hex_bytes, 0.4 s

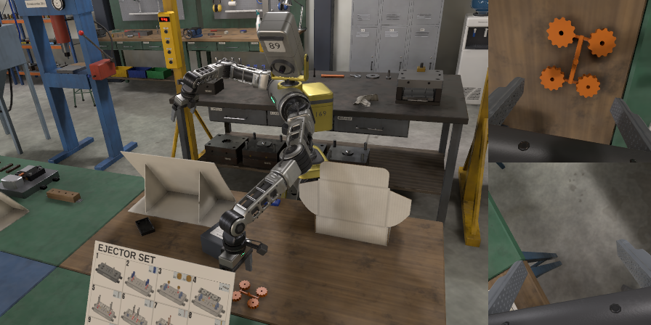R -343 667 1829, -36 88 32, 67 0 74, 110. L -83 886 942, 0 100 0, -53 0 -85, 106. Base. Camera 939, -3 46 89, 100 8 0

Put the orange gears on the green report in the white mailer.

8008008008008008000008228009A38008008000A8800800800
